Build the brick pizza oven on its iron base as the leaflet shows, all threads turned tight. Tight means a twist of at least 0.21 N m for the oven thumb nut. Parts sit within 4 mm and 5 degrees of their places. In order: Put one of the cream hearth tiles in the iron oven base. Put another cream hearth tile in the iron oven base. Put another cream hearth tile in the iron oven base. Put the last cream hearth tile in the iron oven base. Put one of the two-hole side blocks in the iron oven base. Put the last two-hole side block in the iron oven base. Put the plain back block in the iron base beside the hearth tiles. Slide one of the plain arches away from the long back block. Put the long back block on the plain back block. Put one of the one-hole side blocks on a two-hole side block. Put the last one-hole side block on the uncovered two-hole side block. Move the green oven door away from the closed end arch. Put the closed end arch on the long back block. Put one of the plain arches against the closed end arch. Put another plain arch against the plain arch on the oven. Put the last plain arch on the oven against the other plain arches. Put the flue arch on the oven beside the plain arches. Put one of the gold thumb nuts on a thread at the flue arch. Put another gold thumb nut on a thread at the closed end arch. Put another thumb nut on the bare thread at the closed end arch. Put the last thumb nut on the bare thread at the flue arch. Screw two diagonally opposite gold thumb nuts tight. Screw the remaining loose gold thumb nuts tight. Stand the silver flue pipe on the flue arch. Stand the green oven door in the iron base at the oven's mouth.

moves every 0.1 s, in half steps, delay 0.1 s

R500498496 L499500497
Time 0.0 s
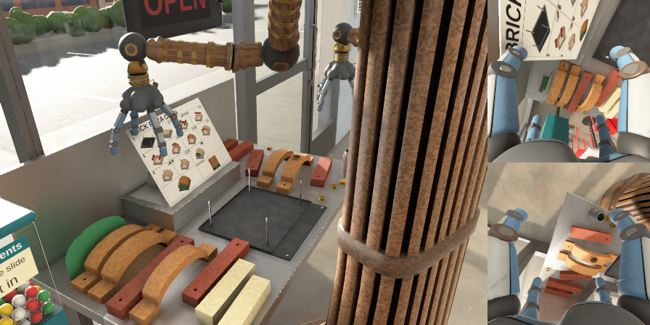C525 R596622648500600500419500441195t500390679i609500679m500609679r391500679e664555568 L421610528500600500581500559195t500610679i610500679m500390679r390500679e525547527

B497498504
B489491514
L502498494 B478482529
B469474542
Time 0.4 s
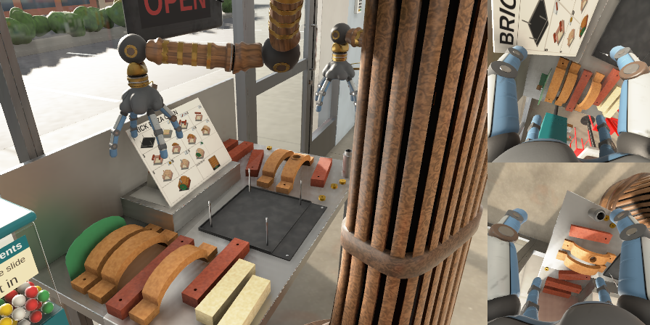C525 R593622647500600500422500437195t500390679i609500679m500609679r391500679e666556570 L423611519500600499578500563195t500610679i610500679m500390679r390500679e528547523

B462468551
L509494495 B457463557
B454460561
B455461561
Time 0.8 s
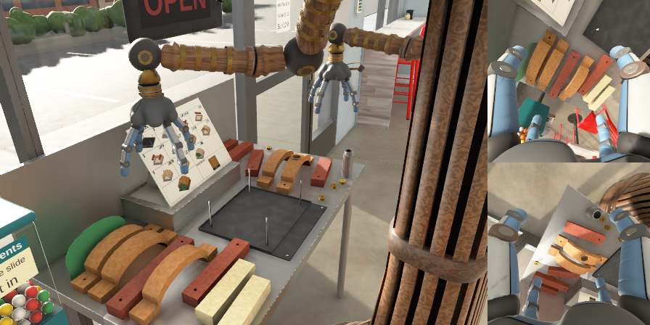C525 R589621642500600500432500427195t500390679i609500679m500609679r391500679e670556575 L440610490500600500568500574195t500610679i610500679m500390679r390500679e539547512

B458464558
B464468551
B471474541
B479483529
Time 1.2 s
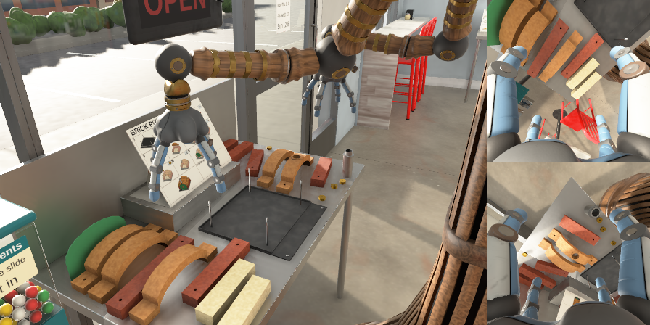C525 R582622637500600500447500415195t500390679i609500679m500609679r391500679e674555588 L464610460500600500553500585195t500610679i610500679m500390679r390500679e559546498

R497498497 B489492515
hold
hold
hold
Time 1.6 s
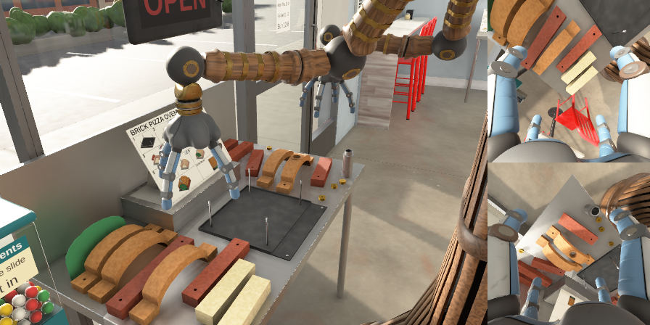C525 R581622636500600500449500414195t500390679i609500679m500609679r391500679e674555589 L467610456500600500551500586195t500610679i610500679m500390679r390500679e562546496

hold
hold
hold
hold
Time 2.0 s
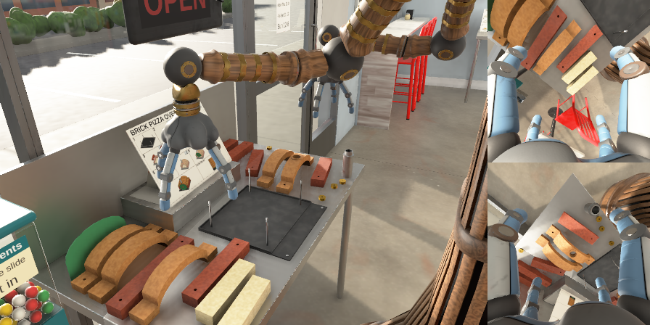C525 R581622636500600500449500414195t500390679i609500679m500609679r391500679e674555589 L466610456500600500551500586195t500610679i610500679m500390679r390500679e562547497

hold
hold
hold
hold
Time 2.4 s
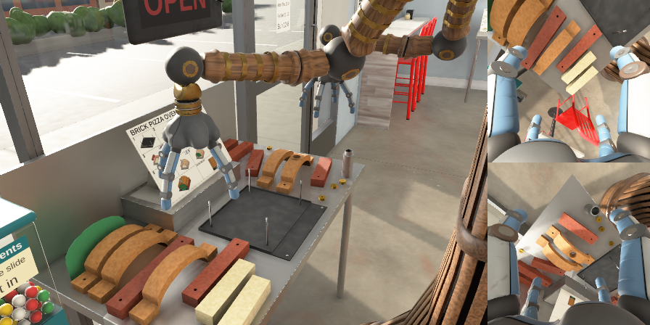C525 R581622636500600500449500414195t500390679i609500679m500609679r391500679e674555589 L467610456500600500551500586195t500610679i610500679m500390679r390500679e562547497

hold
L501496498500502500500
L496494498499504502500
L493494497499504502500
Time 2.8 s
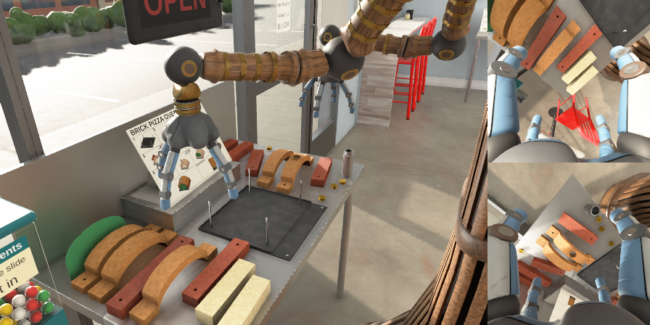C525 R581622636500600500449500414195t500390679i609500679m500609679r391500679e674555589 L466610456500600500552500585195t500610679i610500679m500390679r390500679e562547497

L490494498501506503500e492506492
L488492497501506503500e492508488
L488492497499508502500e492506488
L487490499499510502500e491504490
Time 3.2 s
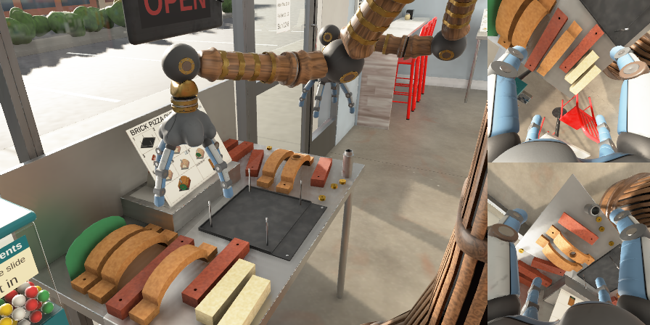C525 R581622636500600500449500414195t500390679i609500679m500609679r391500679e674555589 L463608456498600499557502582195t500610679i610500679m500390679r390500679e561548494

L485488500499510502500e490506489
L485488500499510502500e490508487
L485488500501512503500e491508485
L482488501501514503500e490510483
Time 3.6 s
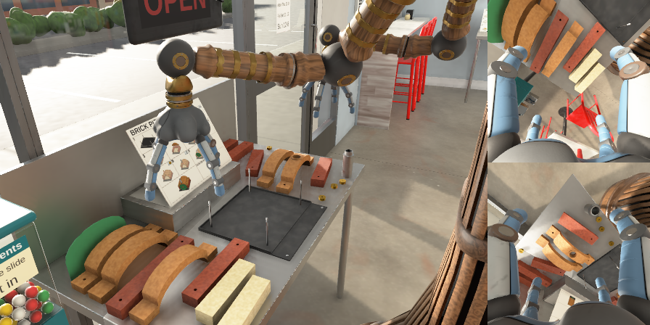C525 R581622636500600500449500414195t500390679i609500679m500609679r391500679e674555589 L460606457497600499562503578195t500610679i610500679m500390679r390500679e560549492

L482488501498516504500e490512483
L484486502498518504500e491512481
L485486504499518502500e489510480
L485488504497518501500e488510477
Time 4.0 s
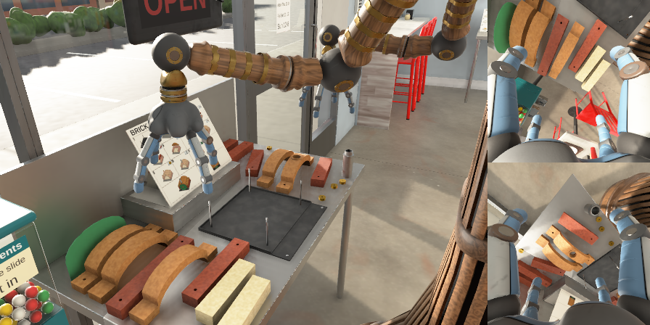C525 R581622636500600500449500414195t500390679i609500679m500609679r391500679e674555589 L456603458495600498573505568195t500610679i610500679m500390679r390500679e558553487

L485490504497520501500e491512476
L489490506497522501500e491514475
L490492509497524501500e491514475
L492494508496524500500e492514473
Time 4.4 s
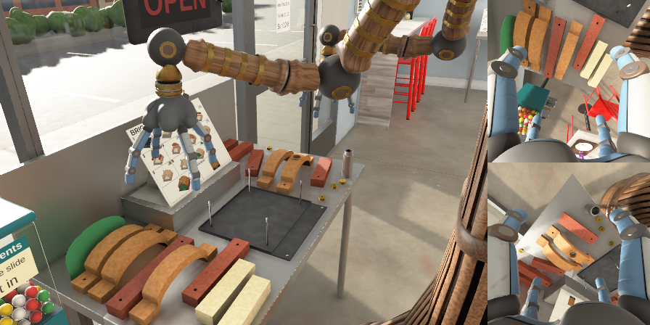C525 R581622636500600500449500414195t500390679i609500679m500609679r391500679e674555589 L453601460494600496582507557195t500610679i610500679m500390679r390500679e557555483

L496496509496526498500e490514472
L499500508497528497500e491514470
L502502510495528496500e494514469
L507504509495528496500e496514468
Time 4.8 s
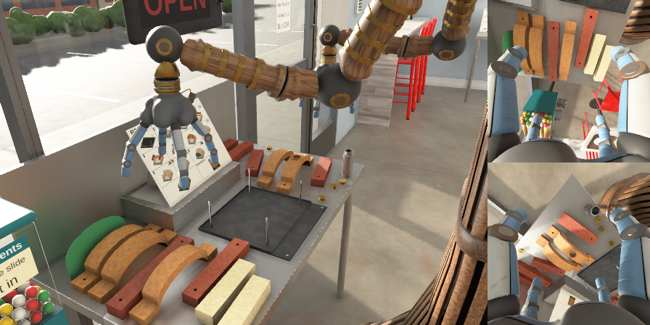C525 R581622636500600500449500414195t500390679i609500679m500609679r391500679e674555589 L452601463495600493593507536195t500610679i610500679m500390679r390500679e555560474

L510508513496530494500e496516468
L510510511494532493500e496514468
L510510511495532496500e497514466
L510510511497532497500e499512467
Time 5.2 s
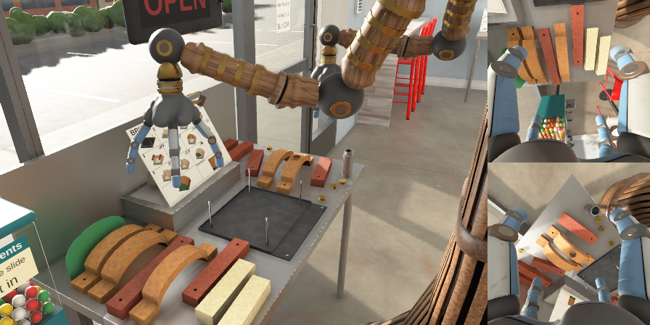C525 R581622636500600500449500414195t500390679i609500679m500609679r391500679e674556589 L454602466497599489599504515195t500610679i610500679m500390679r390500679e555563468

L509512510497534497500e496512468
L505508513499536497500e496510470
L500506515500538500500e495508472
L494504519501540503500e495508472
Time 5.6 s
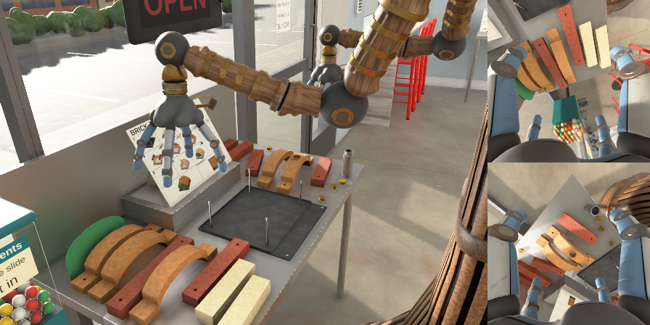C525 R581622636500600500449500414195t500390679i609500679m500609679r391500679e674555589 L455605470496599488599502483195t500610679i610500679m500390679r390500679e556566459

L491502522502540505500e494508473
L490498524504542506500e496506474
L488496528505544509500e496506474
L488498532505544509500e498506473
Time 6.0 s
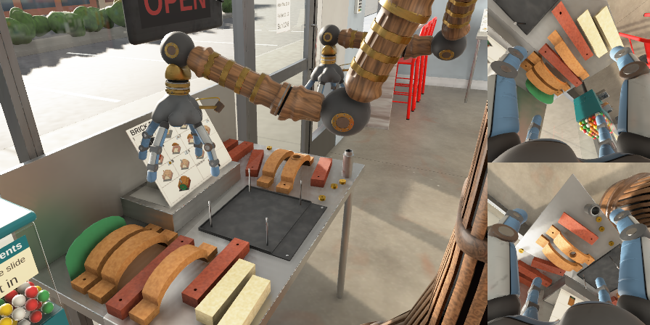C525 R581622636500600500449500414195t500390679i609500679m500609679r391500679e674555589 L453605475489599491590506456195t500610679i610500679m500390679r390500679e555568454

L494498534505544509500e498506473
L499500539507544509500e500506474
L506504542506546507500e505508474
L510504543506546507500e504506476
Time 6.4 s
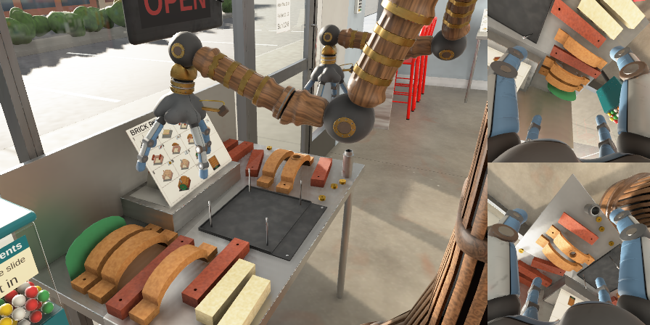C525 R581622636500600500449500414195t500390679i609500679m500609679r391500679e674555589 L451605486480598500565513425195t500610679i610500679m500390679r390500679e556570446

L514502543508542508500e506506476
L518500540508536506500e506506476
L517494536511530505500e501504478
L514488528514522504500e498502480
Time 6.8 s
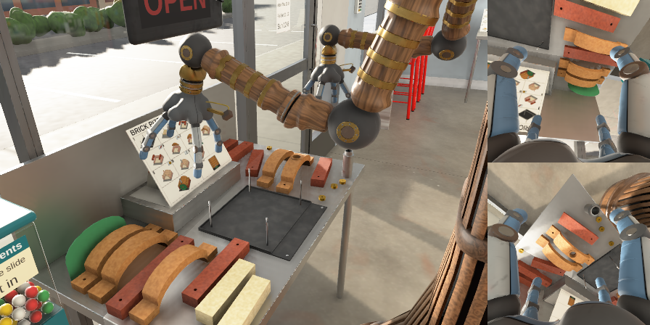C525 R581622636500600500449500414195t500390679i609500679m500609679r391500679e674555589 L454605495477597510543519412195t500610679i610500679m500390679r390500679e557571442

L509482519514514502500e494500482
L505474513515506500500e489500484
L501468507516500498500e486498483
L499462502516496498500e483496484
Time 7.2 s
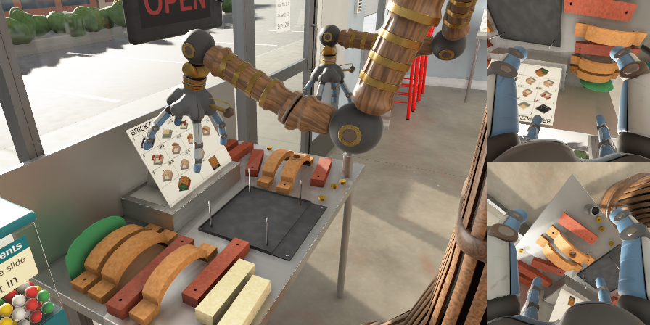C525 R581622636500600500449500414195t500390679i609500679m500609679r391500679e674555589 L456601500478595522534529411195t500610679i610500679m500390679r390500679e557571438

L498460495517492496500e483496484
L498460490515490496500e482496481
L498460488515490496500e480496481
L499460487516490494500e483496480
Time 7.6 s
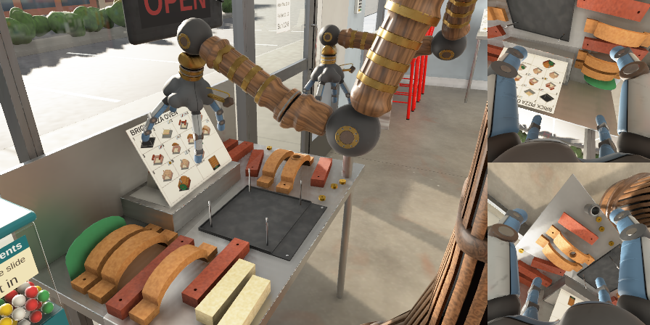C525 R581622636500600500449500414195t500390679i609500679m500609679r391500679e674555589 L455591500478592532542539418195t500610679i610500679m500390679r390500679e554571432

L500460485516492494500e483496480
L502460486513492495500e483496478
L504464485513492495500e484496476
L507464483512492492500e484496476
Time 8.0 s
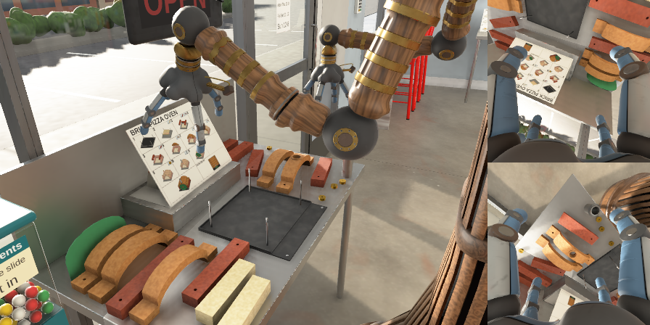C525 R581622636500600500449500414195t500390679i609500679m500609679r391500679e674556589 L456582498479589541549545426195t500610679i610500679m500390679r390500679e551570427

L510466482512492492500e487494475
L511466481512492492500e490494474
L513468480512494492500e488496473
L514468482509496493500e486496472
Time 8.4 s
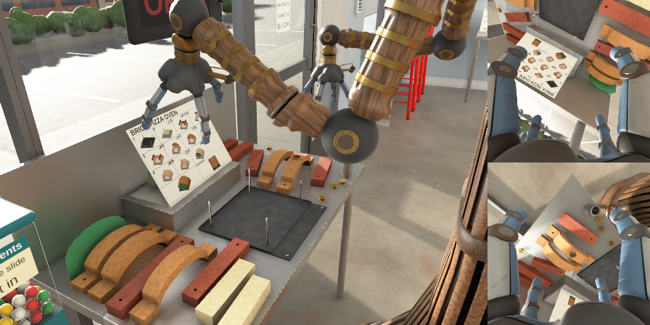C525 R581622636500600500449500414195t500390679i609500679m500609679r391500679e674555589 L458575495481586547556549433195t500610679i610500679m500390679r390500679e550570422

L514466482509496493500e484492471
L515460485509498493500e481490468
L516456487507500494500e473486462
L516450489503504497500e461480455
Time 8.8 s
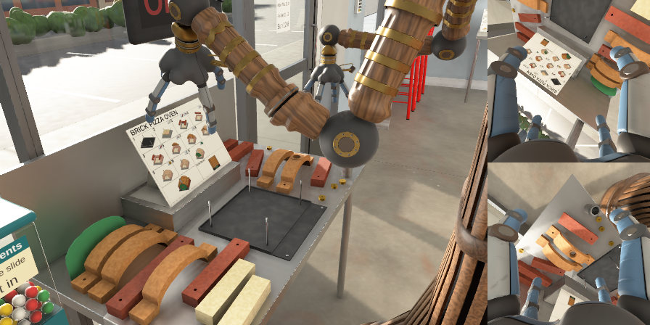C525 R581622636500600500449500414195t500390679i609500679m500609679r391500679e674555589 L461568492484584551560550437195t500610679i610500679m500390679r390500679e548569417

L515448491500508500500e451474451
L514452493497510501500e447468451
L512458497495512502500e447464456
L512464497492512503500e448464460
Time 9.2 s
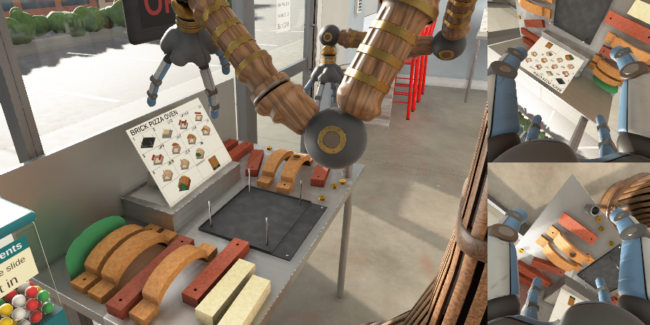C525 R581622635500600500449500414195t500390679i609500679m500609679r391500679e674555589 L464557491486585551556549433195t500610679i610500679m500390679r390500679e539564406

L512470497492512503500e449464461
L512474497491512505500e453462462
L514478493489510504500e456460466
L515480491490510502500e457460468
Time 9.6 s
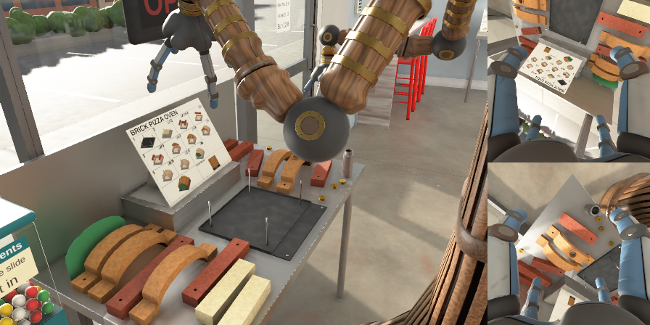C525 R581622635500600500449500414195t500390679i609500679m500609679r391500679e674555589 L467550490487588545548545425195t500610679i610500679m500390679r390500679e527554396

L514484488490510502500e459460469
L514488488488510502500e461460468
L514490487488510502500e464458472
L515492485488508502500e469460471
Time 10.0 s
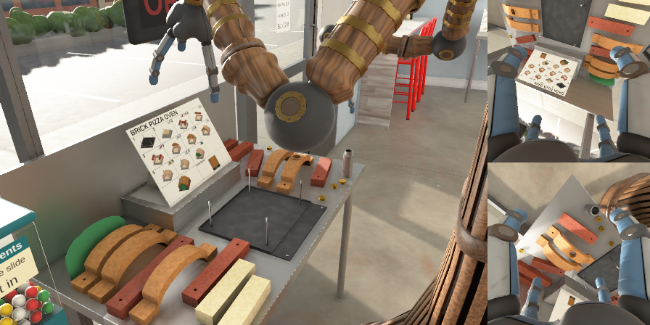C525 R581622635500600500449500414195t500390679i609500679m500609679r391500679e674555589 L470548488488592538541539418195t500610679i610500679m500390679r390500679e519545388

L516494483489508500500e471460472
L515496480489508500500e472460475
L514498478487506499500e473460476
L512502477487506499500e475460476
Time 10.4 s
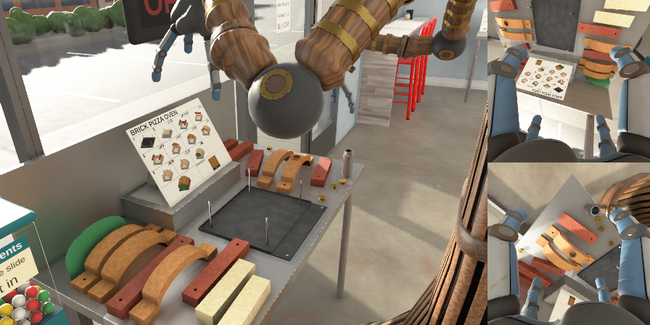C525 R581622635500600500449500414195t500390679i609500679m500609679r391500679e674555589 L473548485490595531537533413195t500610679i610500679m500390679r390500679e515539383

L510504476487506499500e478462475
L508506475487506499500e480464476
L506508472487506499500e482464475
L503512468488504497500e487466475
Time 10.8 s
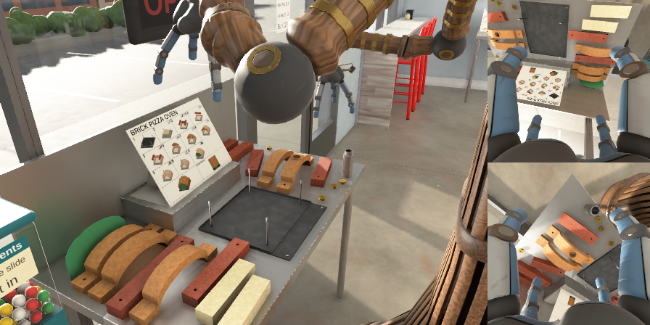C525 R581622635500600500449500414195t500390679i609500679m500609679r391500679e674555589 L474549478491597521532522408195t500610679i610500679m500390679r390500679e510529376

L499516467488504497500e490470478
L496520463488504497500e493470475
L491524459488504497500e495470472
L487530455490504498500e499472471
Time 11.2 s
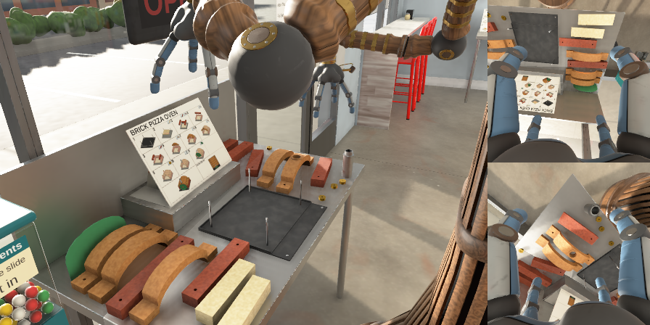C525 R581622635500600500449500414195t500390679i609500679m500609679r391500679e674555589 L473554470494599512530513406195t500610679i610500679m500390679r390500679e509522370

L482534451491504496500e504476471
L480534450491504496500e504480476
L480534455493502497500e507484479
L483532458493502497500e506488481
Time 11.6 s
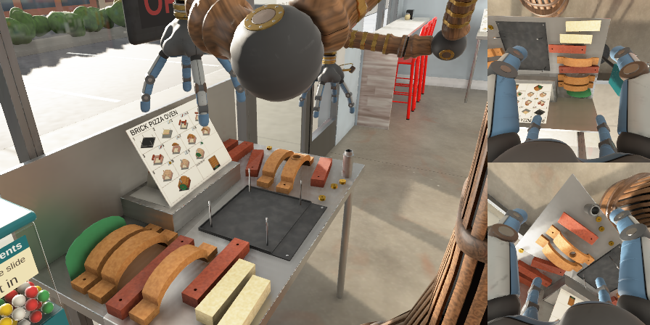C525 R581622635500600500449500414195t500390679i609500679m500609679r391500679e674555589 L469562460497600506528506404195t500610679i610500679m500390679r390500679e511518363

L484528461494502498500e507490483
L486526466496502498500e506494487
L490522467496502498500e505494489
L492518473496500498500e504496491
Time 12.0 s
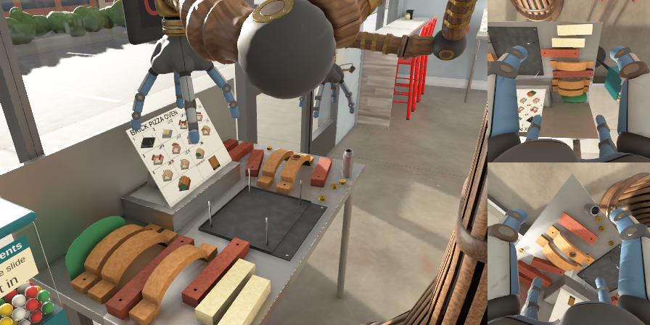C525 R581622635500600500449500414195t500390679i609500679m500609679r391500679e674556589 L465569452499600502526502403195t500610679i610500679m500390679r390500679e513517359

L492516477496500498500e502494494
L495514481
L497508486
L498504488
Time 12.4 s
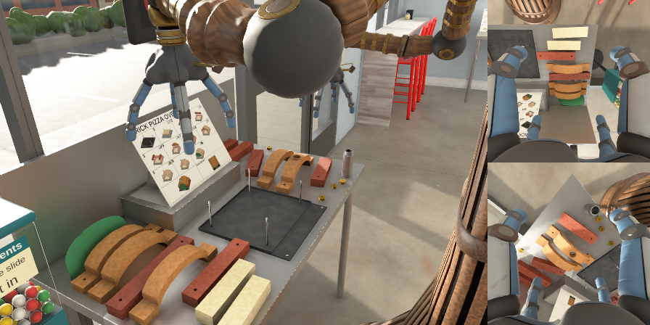C525 R581622635500600500449500414195t500390679i609500679m500609679r391500679e674555589 L464572448500600501526501403195t500610679i610500679m500390679r390500679e514516358

hold
hold
hold
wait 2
L504498500
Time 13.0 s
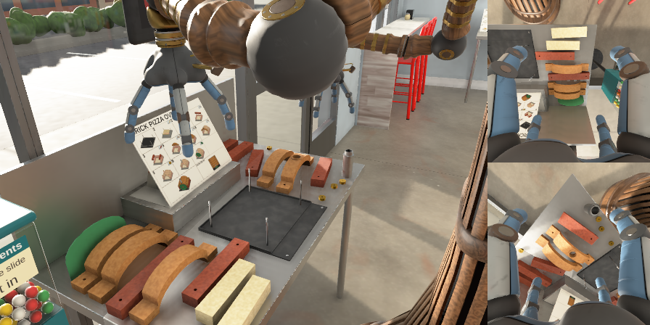C525 R581622635500600500449500414195t500390679i609500679m500609679r391500679e674555589 L463572447500600501526501403195t500610679i610500679m500390679r390500679e515516357

hold
L505498498
hold
hold
R496476500t500502500i499500500m500499500r501500500
